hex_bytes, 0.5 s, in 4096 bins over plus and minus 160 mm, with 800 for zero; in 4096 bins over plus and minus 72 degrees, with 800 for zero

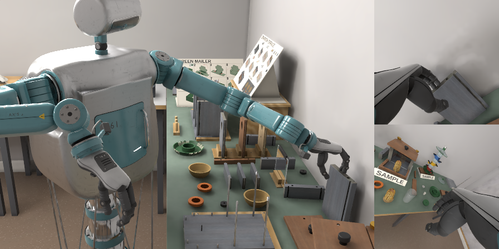R -142 484 725, 0 100 0, 77 0 -64, 35, tips 15 21 125, 22 72 125, 4 72 125. L 483 603 1156, 33 94 5, -93 33 -17, 42, tips 15 -19 125, 21 -75 125, 4 -75 126. Base. Camera 788, 1 36 93, 100 -2 0

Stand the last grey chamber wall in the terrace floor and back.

800800800800800800A138008008008008008008008008007FC8197F480080080093E800800800800800800800800800800800800
